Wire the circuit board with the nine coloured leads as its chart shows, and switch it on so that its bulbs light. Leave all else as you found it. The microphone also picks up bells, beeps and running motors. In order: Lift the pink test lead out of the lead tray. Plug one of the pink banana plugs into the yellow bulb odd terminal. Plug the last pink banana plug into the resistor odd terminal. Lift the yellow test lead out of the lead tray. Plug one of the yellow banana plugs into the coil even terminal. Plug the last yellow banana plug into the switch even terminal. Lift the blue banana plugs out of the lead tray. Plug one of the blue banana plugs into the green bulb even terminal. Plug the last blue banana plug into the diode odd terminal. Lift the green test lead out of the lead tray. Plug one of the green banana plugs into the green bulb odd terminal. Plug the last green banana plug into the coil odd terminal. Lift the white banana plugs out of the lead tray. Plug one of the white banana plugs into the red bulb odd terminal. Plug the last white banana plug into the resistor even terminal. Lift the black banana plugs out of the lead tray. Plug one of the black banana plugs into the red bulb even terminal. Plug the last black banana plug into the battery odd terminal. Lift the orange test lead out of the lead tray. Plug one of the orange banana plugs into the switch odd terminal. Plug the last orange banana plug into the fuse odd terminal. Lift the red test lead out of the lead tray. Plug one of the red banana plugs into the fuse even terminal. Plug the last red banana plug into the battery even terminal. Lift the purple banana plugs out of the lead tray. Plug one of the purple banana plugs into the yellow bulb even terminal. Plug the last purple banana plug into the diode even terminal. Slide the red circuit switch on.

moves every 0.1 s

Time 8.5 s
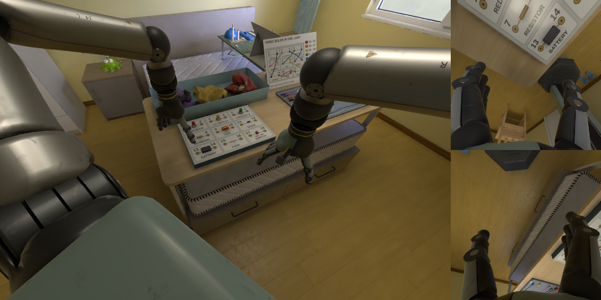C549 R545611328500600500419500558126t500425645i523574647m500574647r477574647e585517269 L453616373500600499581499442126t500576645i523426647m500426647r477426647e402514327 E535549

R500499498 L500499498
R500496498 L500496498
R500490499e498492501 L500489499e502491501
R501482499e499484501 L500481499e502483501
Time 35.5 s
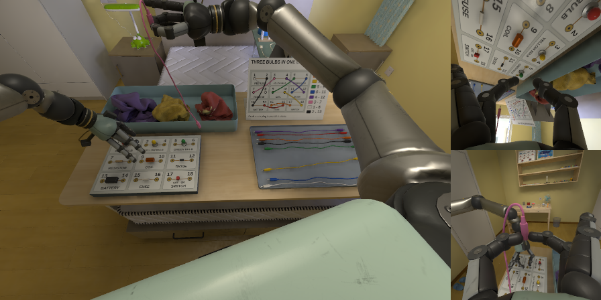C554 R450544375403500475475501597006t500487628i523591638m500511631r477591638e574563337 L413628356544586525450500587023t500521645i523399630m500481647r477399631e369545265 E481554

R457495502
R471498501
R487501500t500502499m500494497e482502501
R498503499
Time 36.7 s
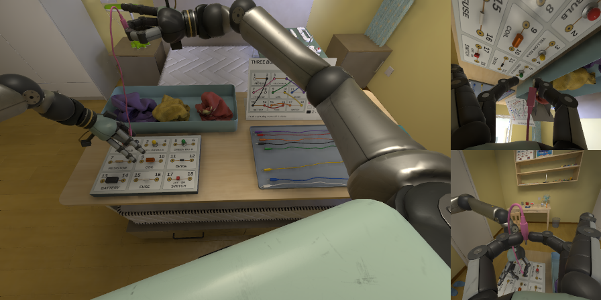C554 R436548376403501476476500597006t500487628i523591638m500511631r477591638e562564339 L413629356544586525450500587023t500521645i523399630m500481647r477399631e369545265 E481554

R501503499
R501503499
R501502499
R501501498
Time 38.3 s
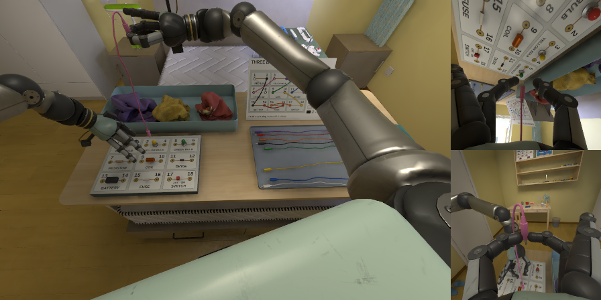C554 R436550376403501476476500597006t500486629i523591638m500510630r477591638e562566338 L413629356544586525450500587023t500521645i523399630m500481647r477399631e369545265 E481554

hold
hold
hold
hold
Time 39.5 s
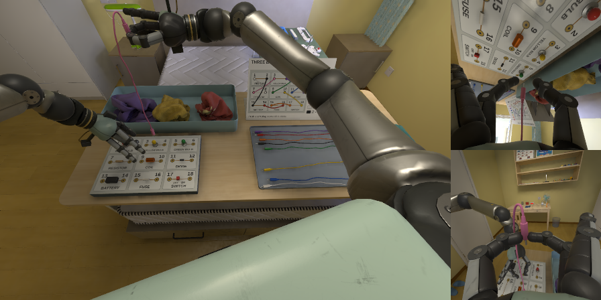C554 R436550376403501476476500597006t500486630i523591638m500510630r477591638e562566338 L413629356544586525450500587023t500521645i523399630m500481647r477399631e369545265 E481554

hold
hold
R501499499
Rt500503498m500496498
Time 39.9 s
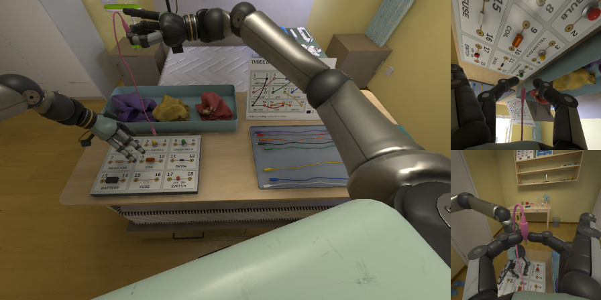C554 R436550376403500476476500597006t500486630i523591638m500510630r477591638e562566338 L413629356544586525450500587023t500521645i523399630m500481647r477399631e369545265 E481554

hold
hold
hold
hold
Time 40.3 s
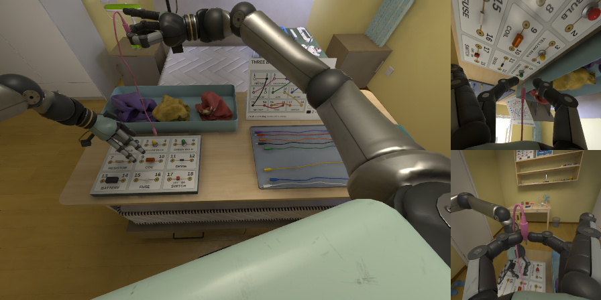C554 R436550376403501476476500597006t500486629i523591638m500510630r477591638e562566338 L413629356544586525450500587023t500521645i523399630m500481647r477399631e369545265 E481554

hold
hold
hold
hold
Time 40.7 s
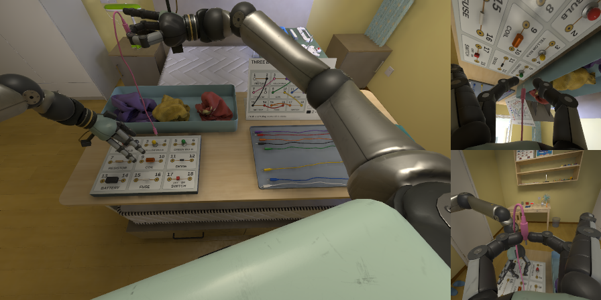C554 R436550376403501476476500597006t500486629i523591638m500510630r477591638e562566338 L413629356544586525450500587023t500521645i523399630m500481647r477399631e369545265 E481554

hold
hold
hold
hold
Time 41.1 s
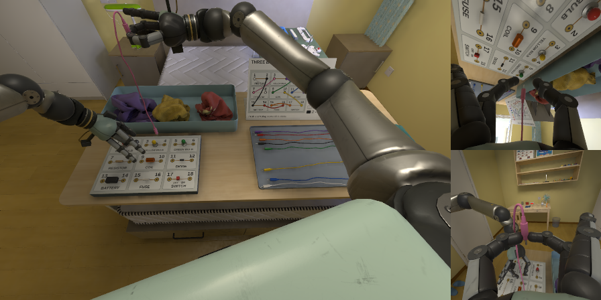C554 R436550376403501476476500597006t500486629i523591638m500510630r477591638e562566338 L413629356544586525450500587023t500521645i523399630m500481647r477399631e369545265 E481554

hold
hold
hold
hold
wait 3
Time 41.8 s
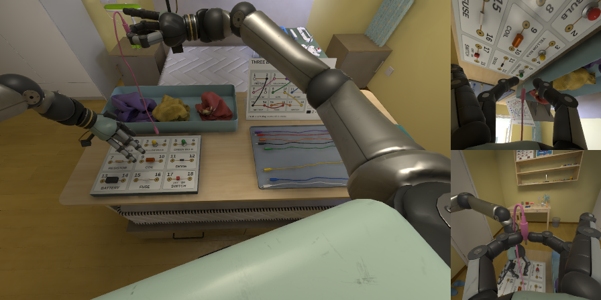C554 R436550376403501476476500597006t500486629i523591638m500510630r477591638e562566338 L413629356544586525450500587023t500521645i523399630m500481647r477399631e369545265 E481554

hold
hold
L506498500500496501500t500501500m500499500
L514497502499490501500t500504500m500495500
L524496505499483501500e503501505
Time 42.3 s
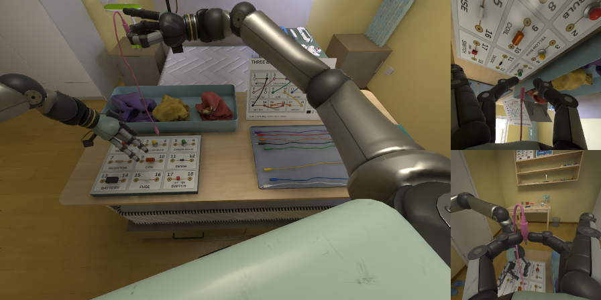C554 R436550376403501476476500597006t500486629i523591638m500510630r477591638e562566338 L415628357541587527445500583025t500522645i523399630m500479647r477399631e369545265 E481554

L531495507500478500500e505502507
L530495509501478500500e507503510
L525498509500482500500i500498498
L516499508500488500500
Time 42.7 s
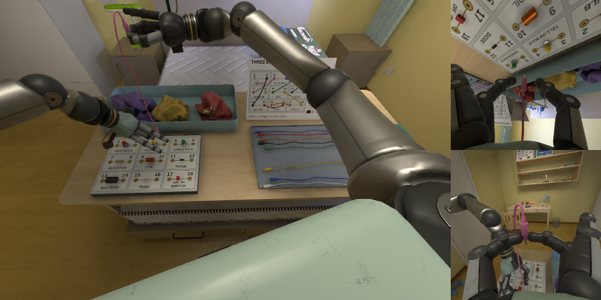C554 R436550376403500476476500597006t500486629i523591638m500510630r477591638e562565339 L427627361531587538422500563031t500525645i523399630m500476647r477399631e371546268 E481554

L509500505500493500500
L504500502
hold
hold
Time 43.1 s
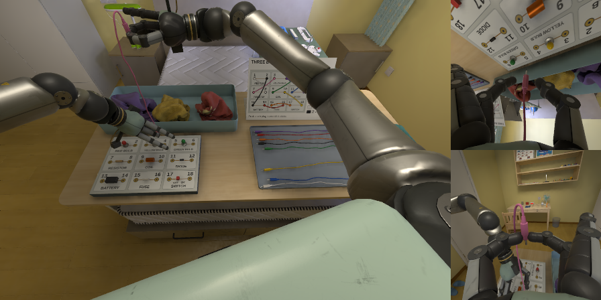C554 R436550376403500476476500597006t500486629i523591638m500510630r477591638e562565338 L429627362528587540418500558031t500525645i523399631m500476647r477399631e372546270 E481554

hold
Rt500504497m500496499
hold
hold
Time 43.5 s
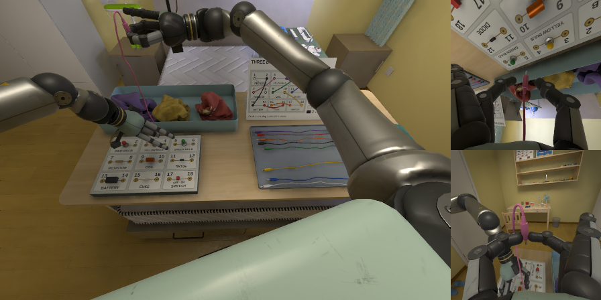C554 R436550376403500476476500597006t500487629i523591638m500511631r477591638e562565338 L429627362528587540419500558031t500525645i523399631m500476647r477399631e372546270 E481554

hold
hold
hold
hold
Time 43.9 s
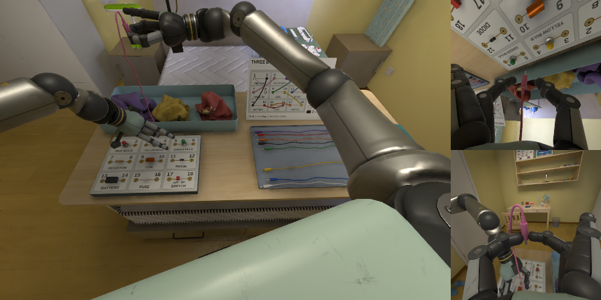C554 R436550376403500476476500597006t500487628i523591638m500511631r477591638e562565338 L429627362528587540419500558031t500525645i523399631m500476647r477399631e372546270 E481554

hold
hold
Rt500502499m500494497
hold
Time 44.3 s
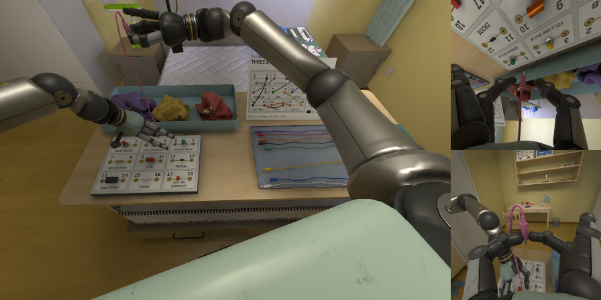C554 R436550376403500476476500597006t500487628i523591638m500511631r477591638e562565338 L429627362528587540419500558031t500525645i523399631m500476647r477399631e372546270 E481554

hold
hold
hold
hold
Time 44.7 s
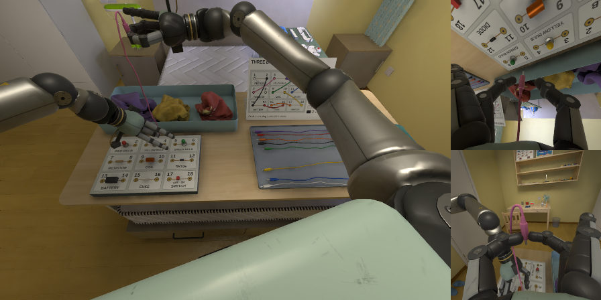C554 R436550376403500476476500597006t500487628i523591638m500511631r477591638e562565339 L429627362528587540419500558031t500525645i523399631m500476647r477399631e372546270 E481554

hold
hold
hold
hold
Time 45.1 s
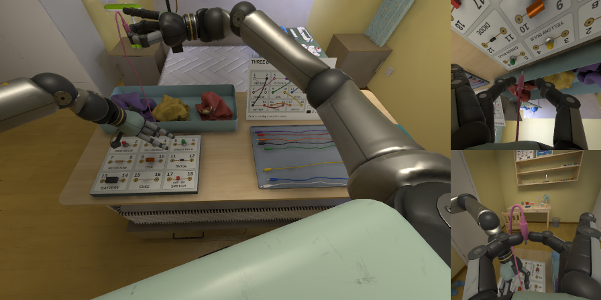C554 R436550376403500476476500597006t500487628i523591638m500511631r477591638e562565339 L429627362528587540419500558031t500525645i523399631m500476647r477399631e372546270 E481554

hold
hold
hold
L510498501501490500500t500497500i500498498m500502500r500498498
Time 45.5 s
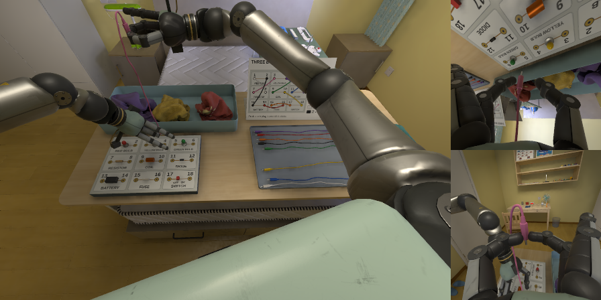C554 R436550376403500476476500597006t500487628i523591638m500511631r477591638e562565339 L429627362528587540419500558031t500525645i523399631m500476647r477399631e372546270 E481554

Rt500502500m500494496 L518498503502482500500t500494500m500506500
L515498504502486500500
L507499504t500494500i500498498m500506500r500498498
Lt500494500m500506500
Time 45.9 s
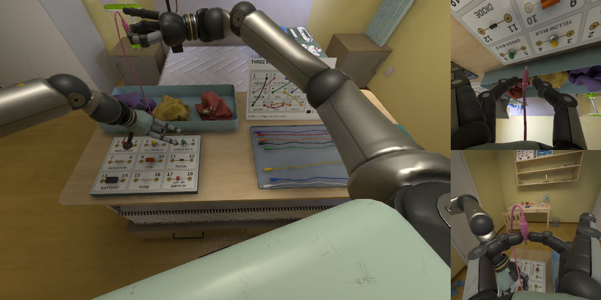C554 R436550376403500476476500597006t500486629i523591638m500510631r477591638e562565338 L434627365521586546409499542020t500520645i523400631m500481647r477400631e374547273 E481554

Lt500494500m500506500
Lt500494500m500506500
L501499499t500494500m500506500
Lt500494500m500506500
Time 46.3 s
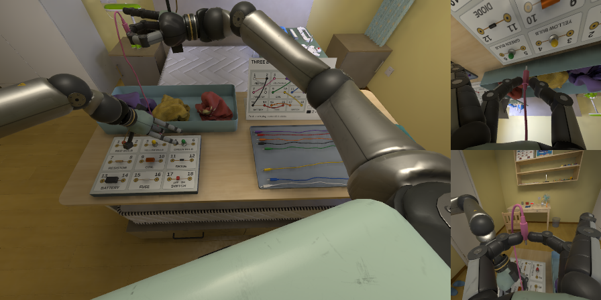C554 R436550376403501476476500597006t500486629i523591638m500510631r477591638e562565339 L434627365521586546409499542008t500513646i523400632m500487647r477400632e375547273 E481554

Lt500495498m500507497
Lt500487493i500501500m500521489r500501500
Lt500479488i500503503m500532480r500503503
Lt500477487i500506504m500534478r500506504
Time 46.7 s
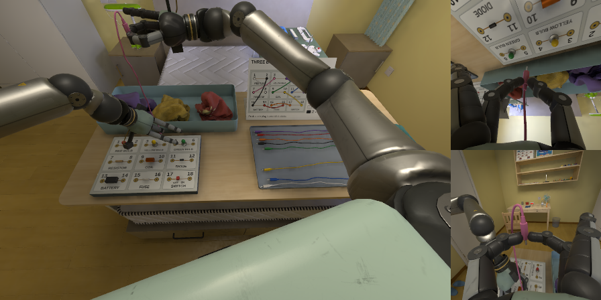C554 R436550376403500476476500597006t500486629i523591638m500510631r477591638e562565338 L434627365521586546409499542000t500509644i523403634m500494645r477403634e375547273 E481554

Lt500479488i500505504m500529481r500505504
Li500506504m500527483r500506504
Lt500503502i500491493m500496503r500491493
Lt500500502m500499503
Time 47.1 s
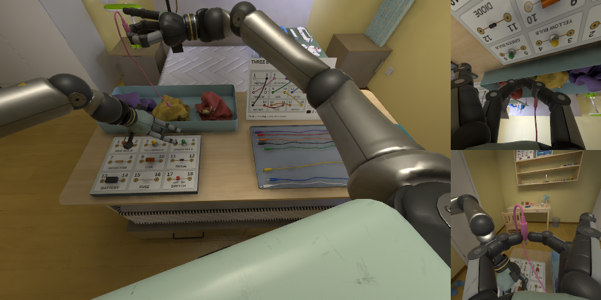C554 R436550376403500476476500597006t500486629i523591638m500510631r477591638e562565338 L434627365521586546409499542000t500507643i523408638m500496644r477408638e375547273 E481554

Lt500499502
Lt500498500
L501499498499500500500t500490496i500501500m500515493r500501500
Lt500481490i500504504m500528484r500504504
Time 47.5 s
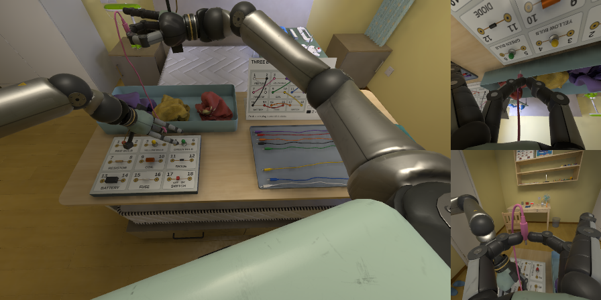C554 R436550376403500476476500597006t500486629i523591638m500510631r477591638e562565339 L434627365521586546409499542000t500508645i523398630m500494646r477398630e375547273 E481554

Lt500481490i500506505m500528483r500506505
Lt500488494i500506505m500518490r500506505
Lt500495497i500506505m500508496r500506505
Lt500499499i500507505m500502499r500507505
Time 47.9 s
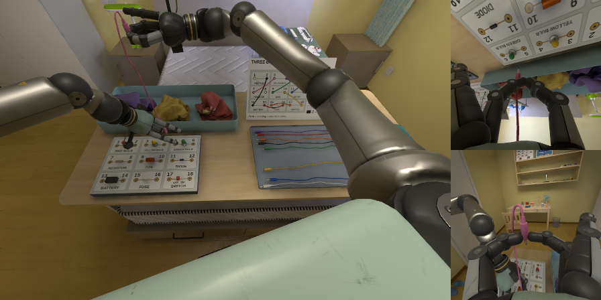C554 R436550376403500476476500597006t500486629i523591638m500510631r477591638e562565338 L434627365521587545409499542000t500507645i523405635m500495646r477405635e375547273 E481554

Lt500500499i500507505r500507505
Li500501501r500502501
Li500500499
Li500497498
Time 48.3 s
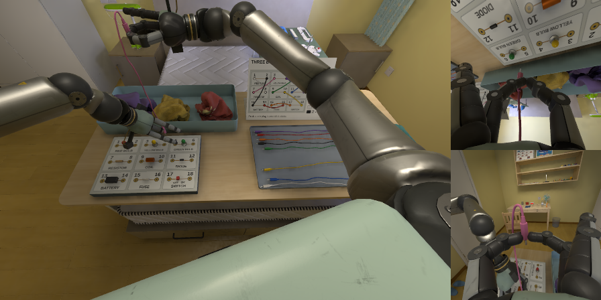C554 R436550376403500476476500597006t500486629i523591638m500510631r477591638e562565338 L434627365521587545409499542000t500509645i523409639m500494646r477410639e375547273 E481554

Lr500501500
Li500501500r500501500
Li500498498
Lt500498499i500498498r500499500
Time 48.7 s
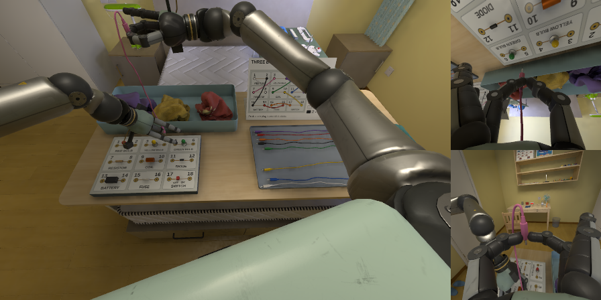C554 R436550376403500476476500597006t500486629i523591638m500510631r477591638e562565338 L434627365521587545409499542000t500509645i523409638m500494646r477410639e375547273 E481554

Li500501500
hold
hold
Lr500499499
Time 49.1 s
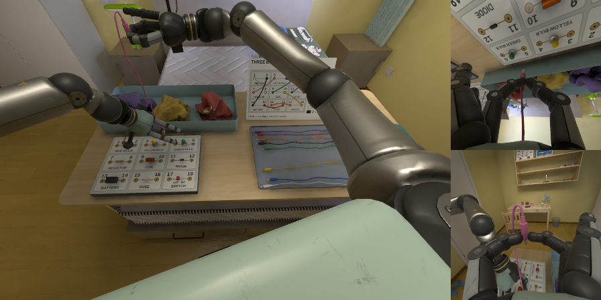C554 R436550376403500476476500597006t500486629i523591638m500510631r477591638e562565338 L434627365521587545409499542000t500509644i523410638m500494646r477409639e375547273 E481554

hold
Lr500499499
Lr500501500
Lr500501500
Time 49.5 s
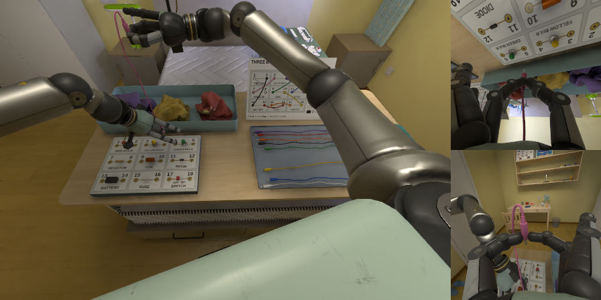C554 R436550376403500476476500597006t500486629i523591638m500510631r477591638e562565338 L434627365521587545409499542000t500509644i523410638m500494646r477409638e375547273 E481554

hold
Lt500497499
hold
hold
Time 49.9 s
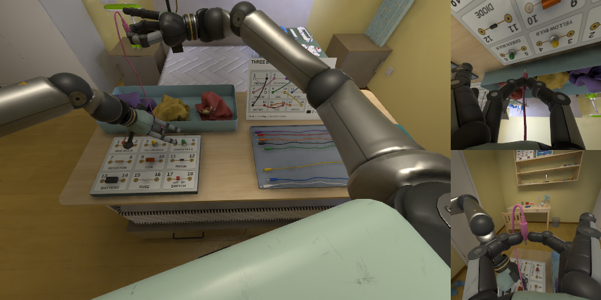C554 R436550376403500476476500597006t500486629i523591638m500510631r477591638e562565338 L434627365521587545409499542000t500509644i523410638m500494646r477410638e375547273 E481554

hold
hold
hold
Lt500498499
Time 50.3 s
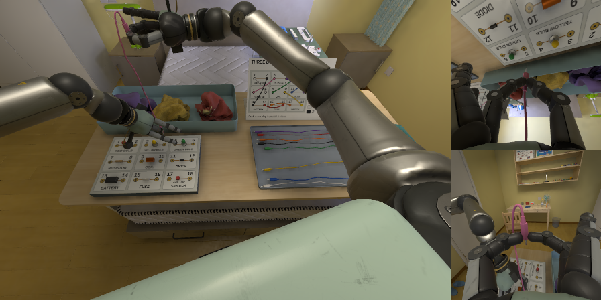C554 R436550376403500476476500597006t500486629i523591638m500510631r477591638e562565338 L434627365521587545409499542000t500509644i523410638m500494646r477410638e375547273 E481554

hold
hold
hold
hold
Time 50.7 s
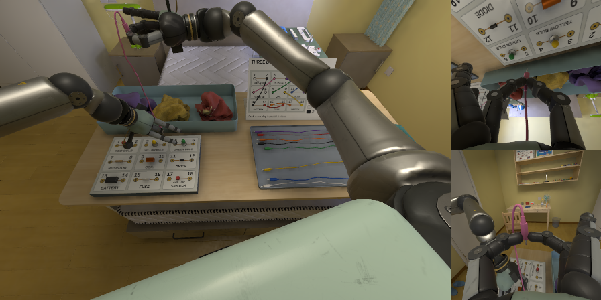C554 R436550376403500476476500597006t500486629i523591638m500510631r477591638e562565338 L434627365521587545409499542000t500509644i523410638m500494646r477410638e375547273 E481554

hold
hold
Li500499500
Lt500502500i500496498m500498500r500497498
Lt500511500i500492495m500488500r500493496
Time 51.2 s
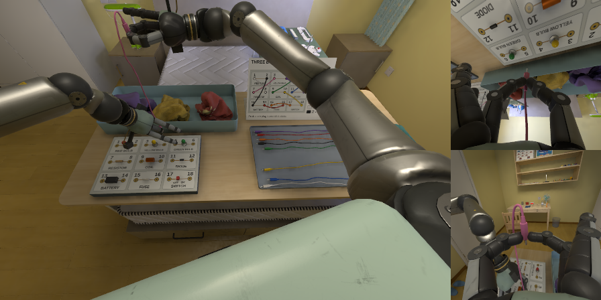C554 R436550376403500476476500597006t500486629i523591638m500510631r477591638e562565338 L434627365521587545409499542000t500509644i523409638m500494646r477410638e375547273 E481554

Lt500516500i500490492m500482500r500492494
Lt500515500i500492493r500491493
hold
Lr500496496
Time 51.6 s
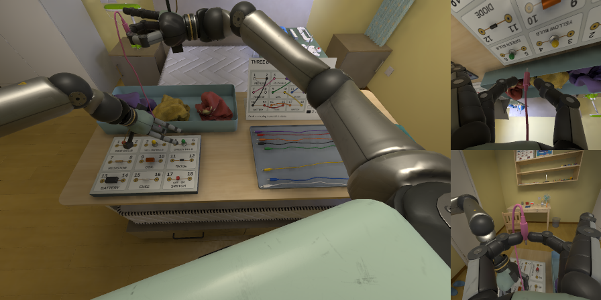C554 R436550376403500476476500597006t500486629i523591638m500510631r477591638e562565338 L434627365521587545409499542029t500524645i523401632m500477646r477401632e375547273 E481554

Lt500502500r500496496
hold
Lr500498498
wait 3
Lr500497498
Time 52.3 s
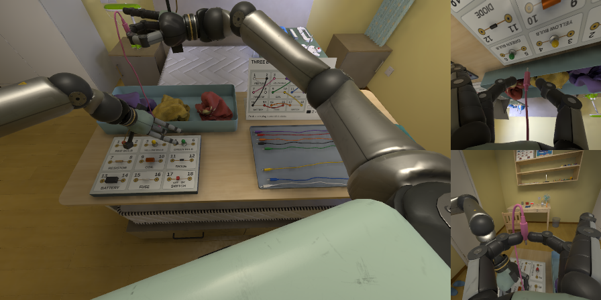C554 R436550376403500476476500597006t500486629i523591638m500510631r477591638e562565338 L434627365521587545409499542032t500526645i523401632m500476646r477402633e375547273 E481554

hold
Lr500496496
Lr500497497
L500499499500502500500t500499500m500501500
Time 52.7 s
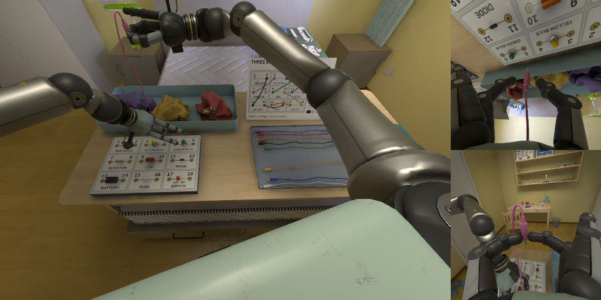C554 R436550376403500476476500597006t500486629i523591638m500510631r477591638e562565338 L434627365521587545409499542032t500526645i523401632m500476646r477399630e375547273 E481554

L500500502500510500500t500496500m500505500
L500501506500517500500
L501501505500513500500t500496500m500505500
L502500502t500496500m500505500
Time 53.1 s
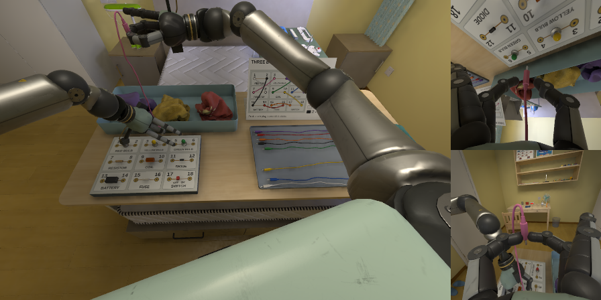C554 R436550376403501476476500597006t500486629i523591638m500510631r477591638e562565338 L435627367529587541418500558023t500522645i523401632m500481646r477398629e376547274 E481554

L501499499500501500500t500496500m500505500
Lt500496500m500505500
L500499499t500496500m500505500
Lt500496500m500505500
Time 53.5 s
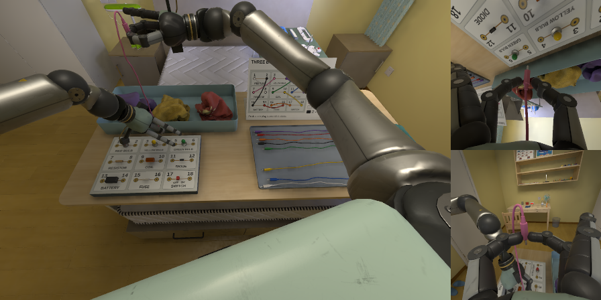C554 R436550376403500476476500597006t500486629i523591638m500510631r477591638e562565339 L435627367529587541419500558013t500518644i523401632m500487647r477398629e376547274 E481554

Lt500496500m500505500
Lt500496500m500505500
Lt500496500m500505500
Lt500493497i500498498m500512494r500502502
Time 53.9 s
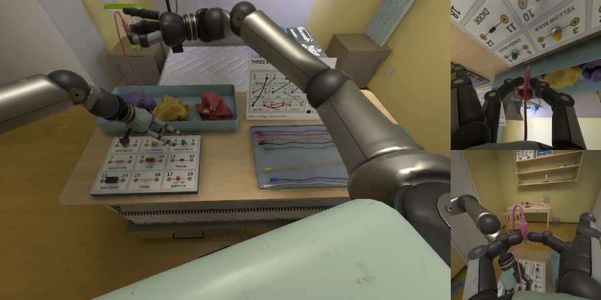C554 R436550376403500476476500597006t500486629i523591638m500510631r477591638e562565338 L435627367529587541419500558007t500515645i523401632m500490647r477398629e376547274 E481554

Lt500485493i500501500m500525486r500505504
Lt500478488i500504503m500534477r500506505
Li500505504m500532479r500506505
Lt500478489i500504503m500533479r500506505
